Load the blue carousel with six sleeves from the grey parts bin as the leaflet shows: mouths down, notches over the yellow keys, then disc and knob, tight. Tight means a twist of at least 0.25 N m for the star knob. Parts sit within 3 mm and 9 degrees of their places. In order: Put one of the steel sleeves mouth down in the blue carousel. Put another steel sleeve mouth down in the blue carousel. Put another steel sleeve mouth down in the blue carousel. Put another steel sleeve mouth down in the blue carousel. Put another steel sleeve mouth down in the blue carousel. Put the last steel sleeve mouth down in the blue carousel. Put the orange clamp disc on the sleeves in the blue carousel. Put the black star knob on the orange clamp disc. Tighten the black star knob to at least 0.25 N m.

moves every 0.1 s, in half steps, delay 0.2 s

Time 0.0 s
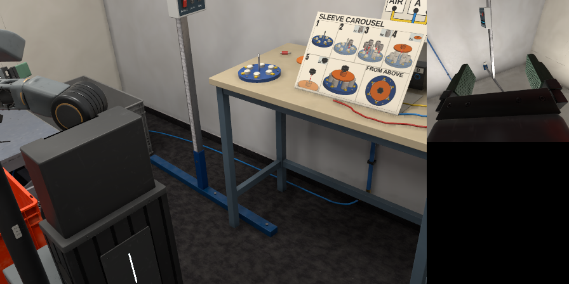C530 R348596536530508595406517528094e414597466

hold
B496500500
B487500500
B474500500
B462500500
B452500500
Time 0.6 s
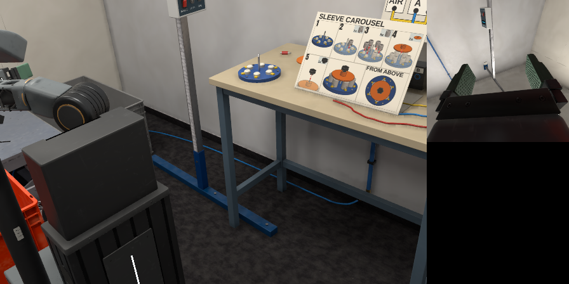C530 R350596533530508595406517528094e416597465

B445500500
B440500500
B439500500
B440500500
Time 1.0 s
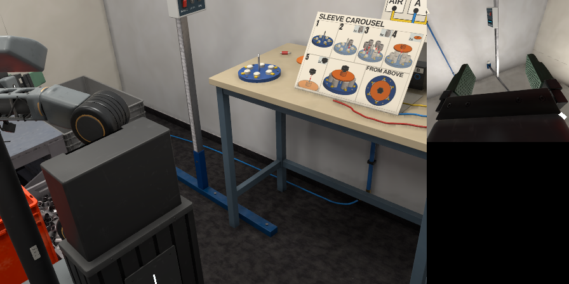C530 R366596517530508595406517529094e430597450

B444500500
B452500501
B461500500
B473500500
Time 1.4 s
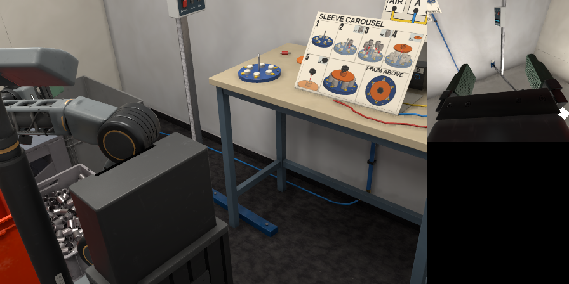C530 R384596498530508595406517528094e448598431

B485500500
B495500499
B500500495
B501500490
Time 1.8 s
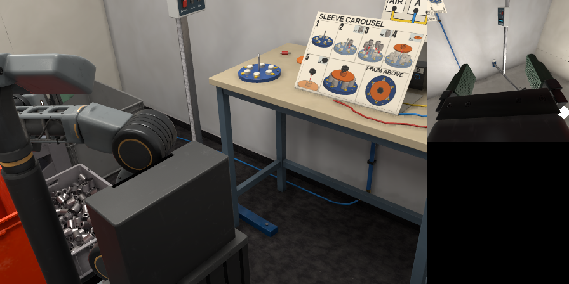C530 R391596491530508595406517528094e457598422

B501500484
B500500479
B500500474
B500500469
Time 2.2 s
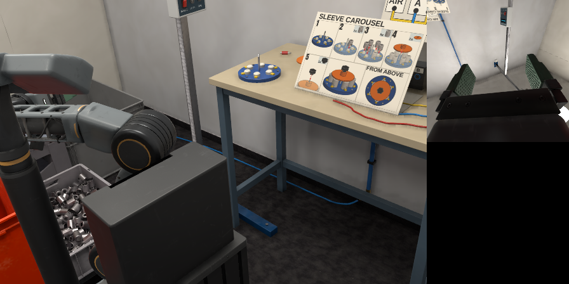C530 R393596493533508594407517532094e457597421

R501500502 B500500465
B500500460
B500500456
B500500451
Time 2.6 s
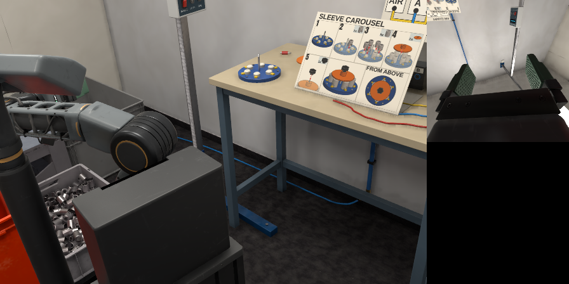C530 R401596497542508590410517541094e457598419

B500500447
B500500443
B500500440
B500500436
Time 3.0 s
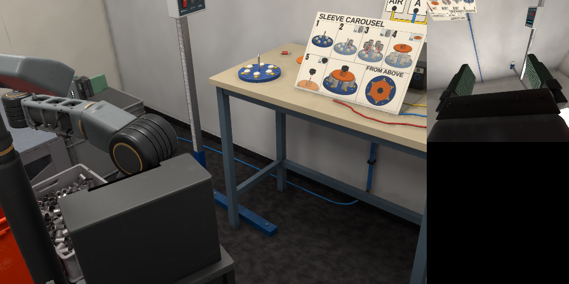C530 R414596502556508582418517554094e458598417

B500500433
B500500430
B500500427
B500500423
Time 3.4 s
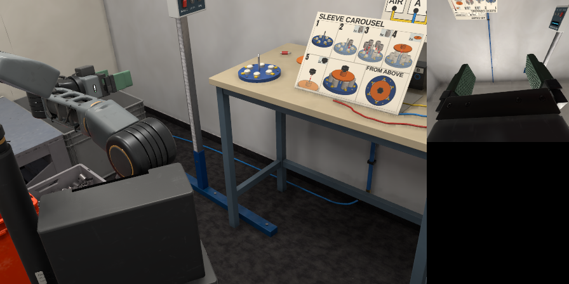C530 R431596506571508570430517570094e457598414

B500500422
B500500421
R502500499 B500500419
B500500417
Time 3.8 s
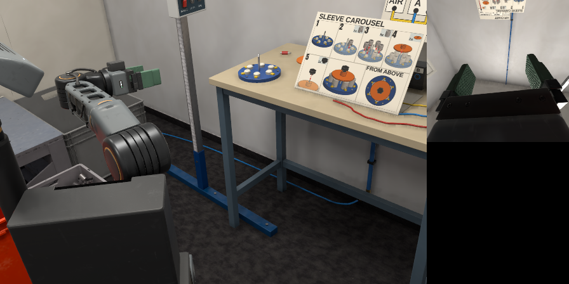C530 R450596506584508553446517583094e455598410

B500500416
B500500415
B500500414
B500500414
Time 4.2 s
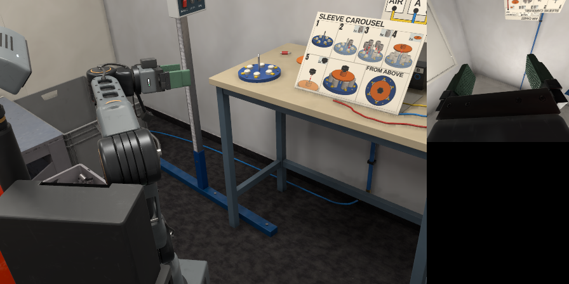C530 R474596500596508527472517594094e453598406

B500500414
B500500415
B500500417
B500500418
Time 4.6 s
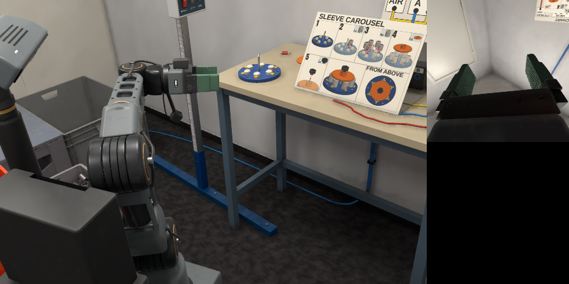C530 R492596490600508505494517598094e449598403

B500500420
B500500421
B500500424
B500500427
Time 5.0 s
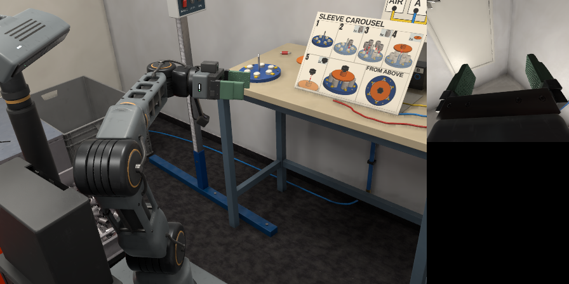C530 R510596472597508476522517596094e445598401

B500500429
B500500433
B500500435
B500500439
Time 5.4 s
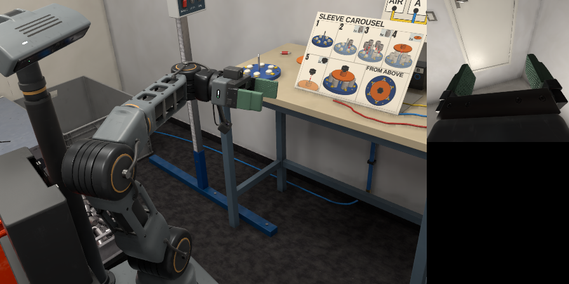C530 R520596455589508455543517589094e441598401

R501500502 B500500443
B500500447
B500500452
B500500456
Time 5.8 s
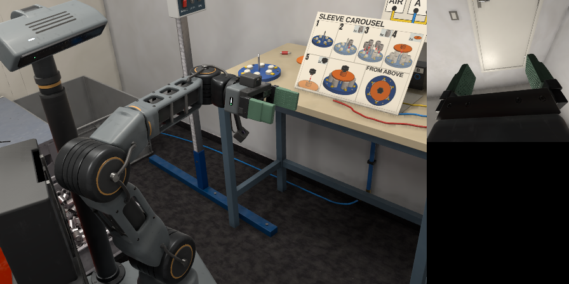C530 R526596440579508440559517579094e438598401

B500500461
B500500465
B500500469
B500500474
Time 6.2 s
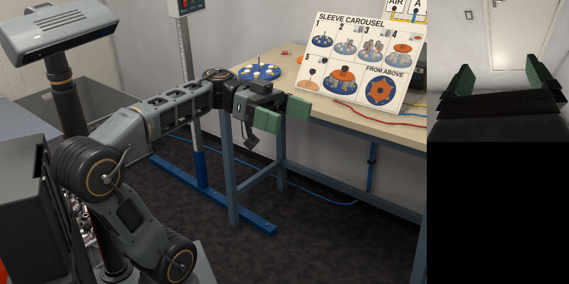C530 R528596429571508430569517571094e436598402

R498500501 B500500480
B500500485
R501500502 B500500490
B500500495
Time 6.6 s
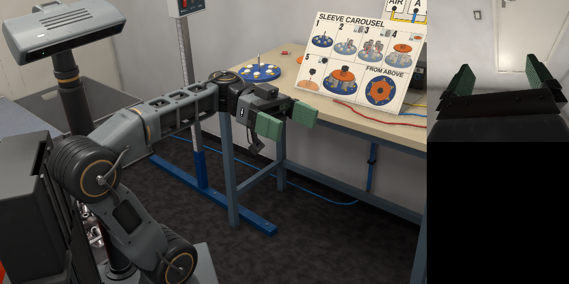C530 R528596422565508425574517566094e434598402

R500500500 B501500501
B505500507
B509501514
B514501522
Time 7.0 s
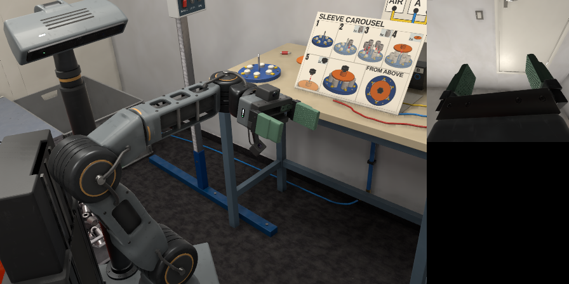C530 R529596421564508424574517565094e434597402

B518501528
R503500501 B523501533
B527501539
B531502545
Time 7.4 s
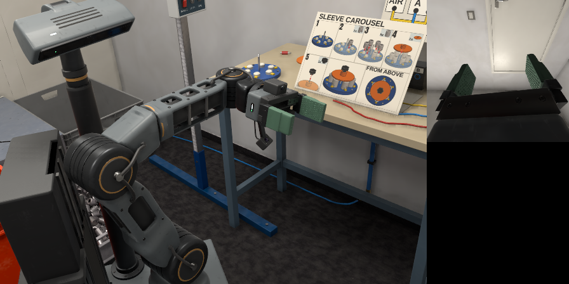C530 R534596428569508428570517569094e441598403

B535502551
R501500502 B538502555
B541503559
B544503564
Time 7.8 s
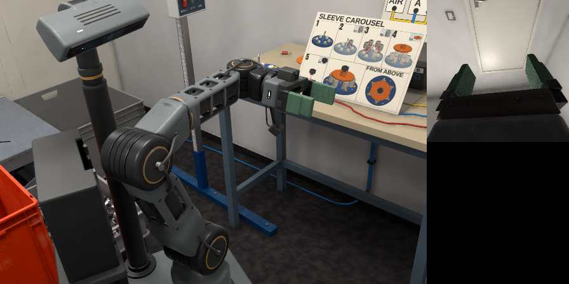C530 R546596447580508440558517580094e456597407

B547503567
B549504571
B551504575
B553504575
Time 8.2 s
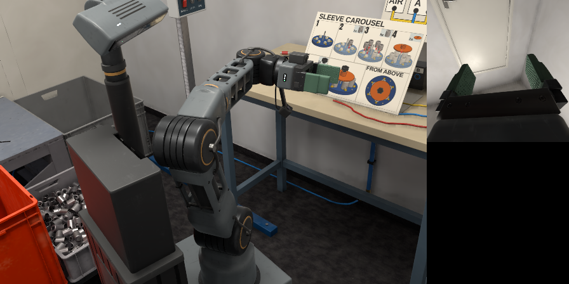C530 R556596471589508455543517589094e477597416

B554504578
B555505581
R498500501 B555505581
B556505579
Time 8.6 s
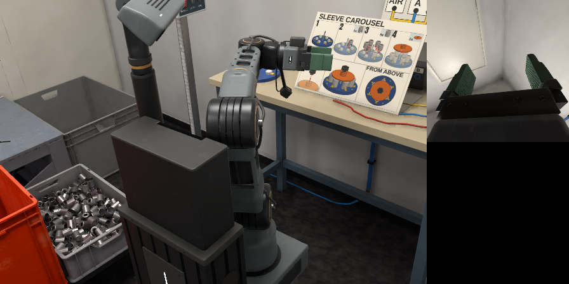C530 R563596509598508481517517597094e499597433

B555504578
B555505579
B554505580
B552504575
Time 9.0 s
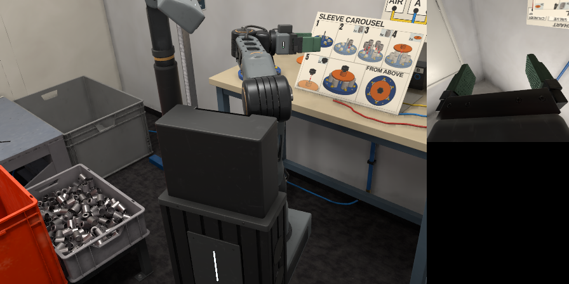C530 R559596545599508506492517598094e517597455

B550504572
B548504570
B546504565
B543503560
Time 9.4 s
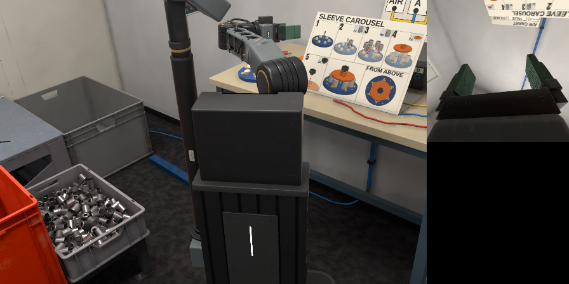C530 R548596577595508530469517594094e528597480

B539503555
B536503550
B533502545
B529502537
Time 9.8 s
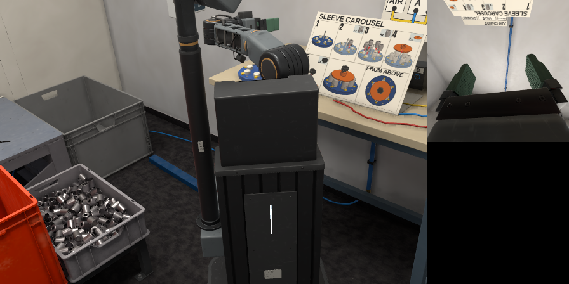C530 R532596601587508548451517586094e533597502

B525502532
R502500499 B521501526
B516501518
B512501514
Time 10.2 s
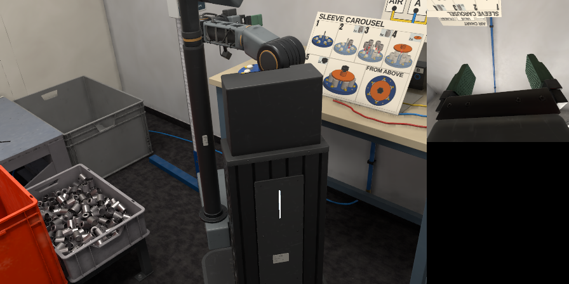C530 R520596615580508559440517578094e533597518

B507501509
hold
hold
hold
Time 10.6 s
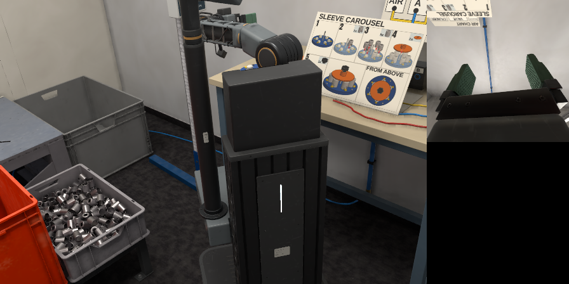C530 R516596619578508562438517576094e533597524

hold
B501500502
B506500508
B512500519
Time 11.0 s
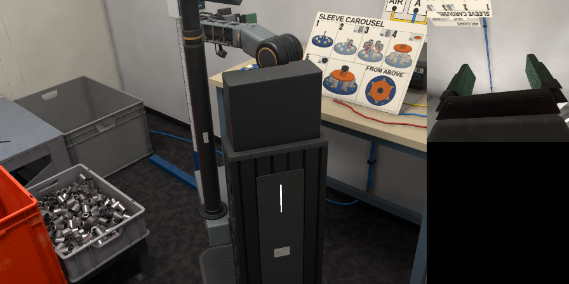C530 R517596619578508562438517576094e533597524

B519500528
B525501535
B531501542
R498500501 B536501549
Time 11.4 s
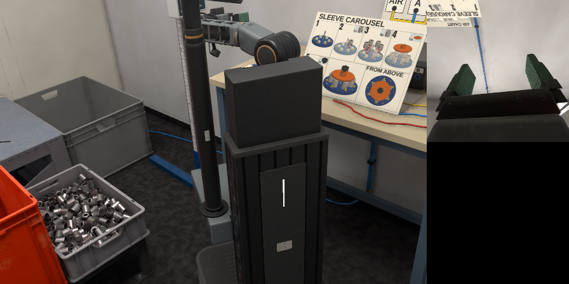C530 R508596625573508568432517571094e532597530

B540501556
B543502565
B546502571
B548503573
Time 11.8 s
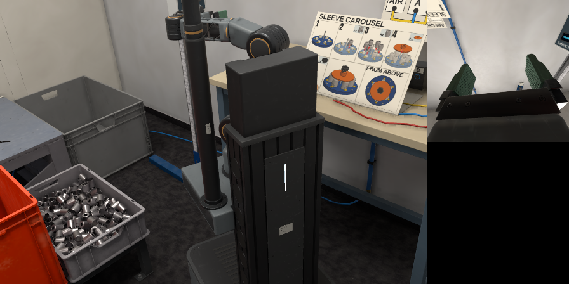C530 R487596638560508580420517558094e528597548

R498500501 B548503575
B548503575
B548503574
B545503571
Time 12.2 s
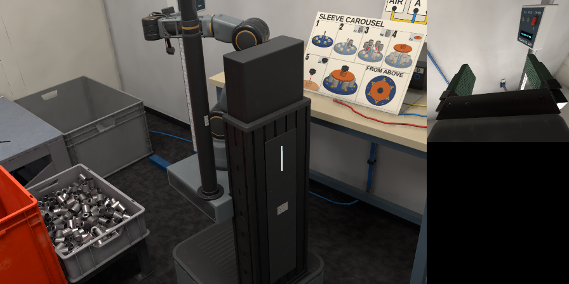C530 R457596649540508591409517538094e518597571

B542502566
B539502560
B534502553
B529501546
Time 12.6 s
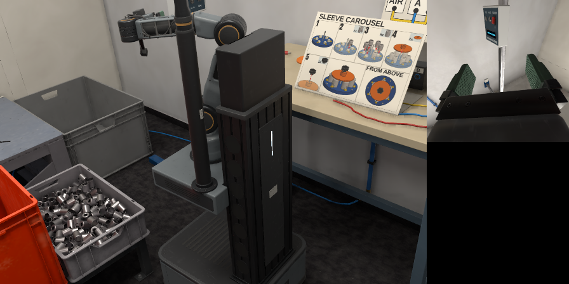C530 R427596653519508598403517518094e503597590

R502500499 B522501534
B516501525
B510500515
R503500501 B504500507
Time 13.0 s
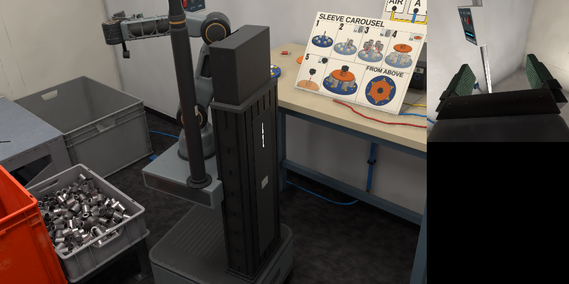C530 R409596651506508599402517505094e491597600

hold
hold
hold
hold
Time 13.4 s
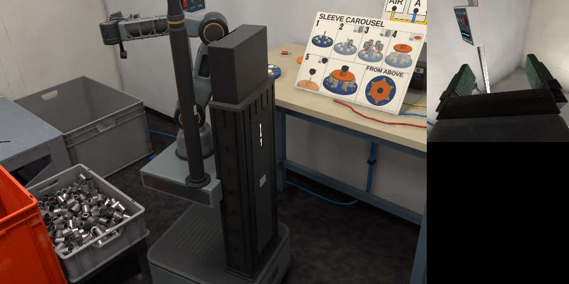C530 R407596651505508600401517503094e489597602

hold
hold
hold
R485506500498498501460
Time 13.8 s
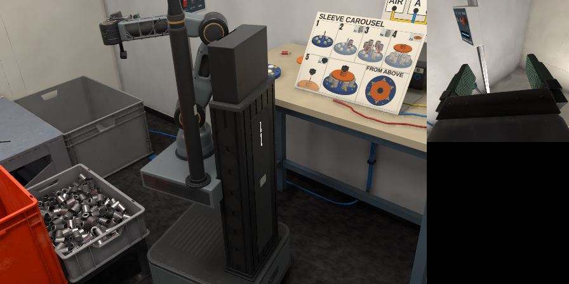C530 R407596651504508600401517503094e489597602

R468514501496496502460
R453522503497494503460
R444532502495492504500
R433544501493490503460
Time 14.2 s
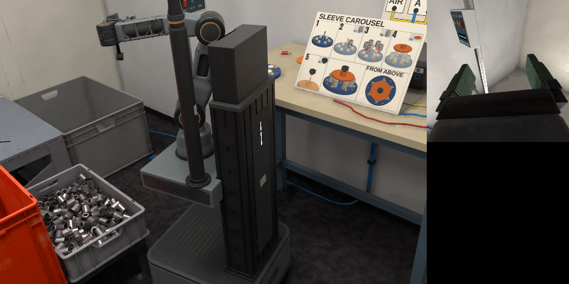C530 R403597651502509600401516501094e487597602

R424556500492490501460
R420570502489490500500
R416584501487488501500
R419596500486490502500
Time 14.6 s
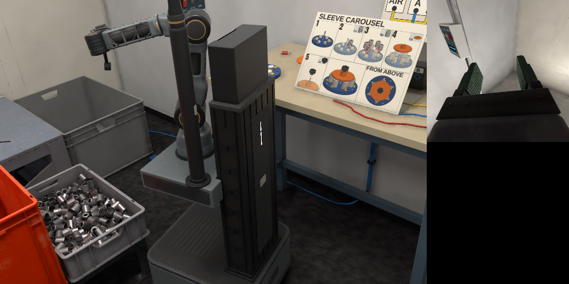C530 R389607652496514599401514494064e475594601

R426604499483492501500
R432608499481492502500
R435612495481494502500
R441614495479496502500
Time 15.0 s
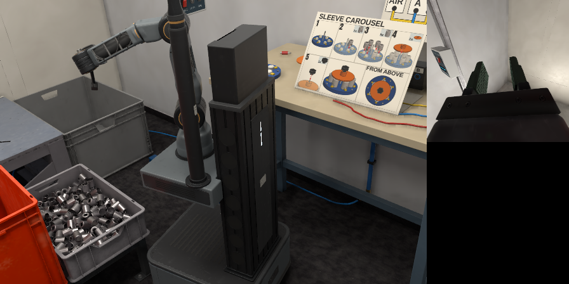C530 R369631652488526596402511485042e458592602

R446618495478496505500
R452618495478500505500
R451620493476502506500
R455620491475502508500
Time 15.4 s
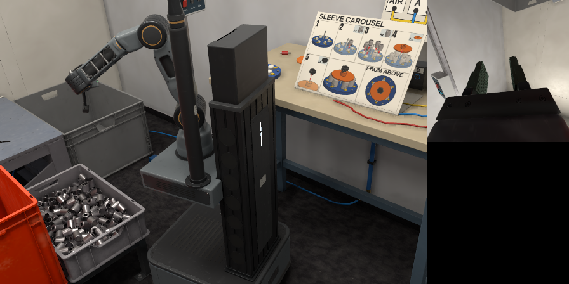C530 R356657651485540590402506481042e440595603

R457620490474504511500
R457620490473508514500
R457620490473510514500
R458622488473510514500
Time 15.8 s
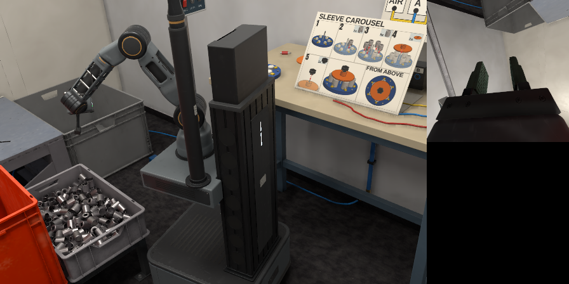C530 R345683649485555582401495484042e422603604

R459622485472512516500
R463620485473514518500
R466620486473516518500
R471622484473518518500
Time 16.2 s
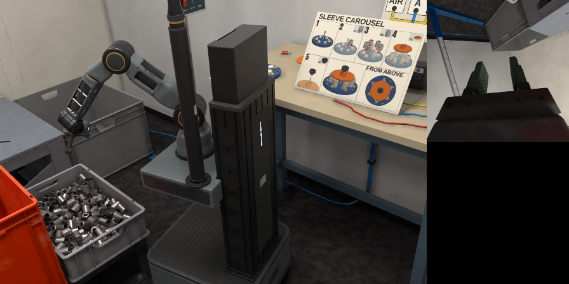C530 R336711647485569571402482496042e406615606

R478620483474518516500
R488614483475516513500
R496600485479514511500
R503586486482514510500
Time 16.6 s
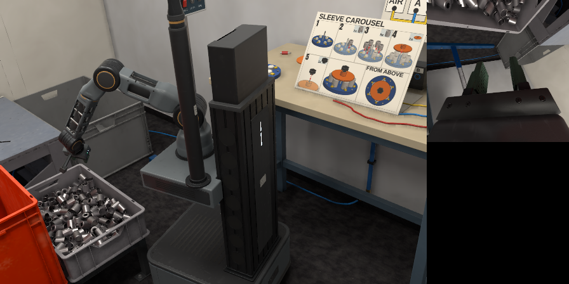C530 R330738643485580558405471515042e393632609

R508570488485512506500
R509554492488510503500
R508542492492508501500
R507524495
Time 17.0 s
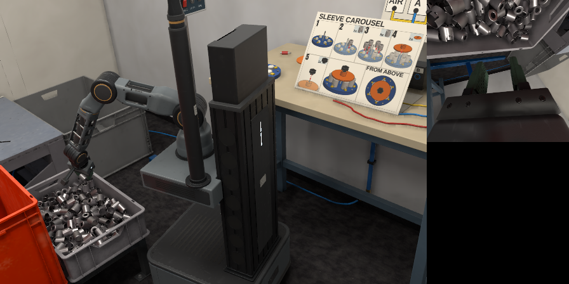C530 R331756640485586549409468528042e388644610

R502506499498500501500
hold
hold
hold
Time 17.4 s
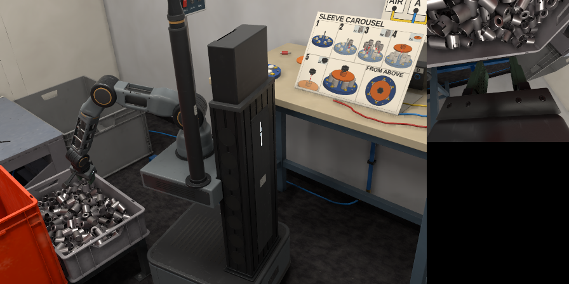C530 R332761640486587547410468531042e386647611

hold
R500504500
R500518500e500516500
R500532500e500532500
R500536500e502536499
R500528500e502528499
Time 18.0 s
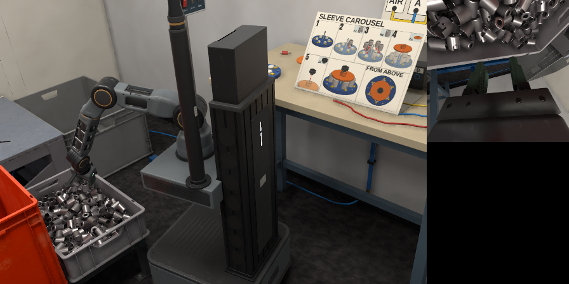C530 R332764640486587547410469531042e386649611

R500516500e502516499
R500502500
hold
hold
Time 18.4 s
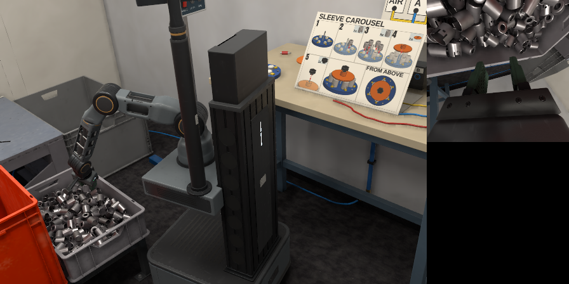C530 R332769640486587547410468531042e387655611

hold
R501500491502492499500
R498500481505484496500
R497498473508478494500
R498496466510474493500
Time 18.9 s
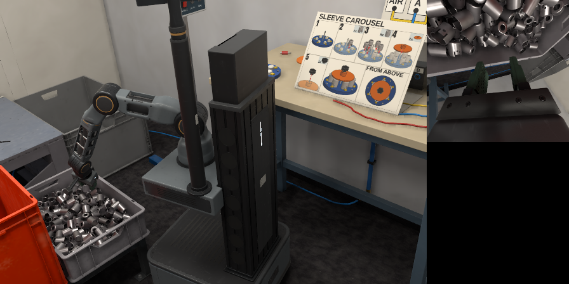C530 R332769639485587547410469529042e387655610

R499496457511466491500
R497496447512458488500
R497494438515452489500
R499492431517448488500
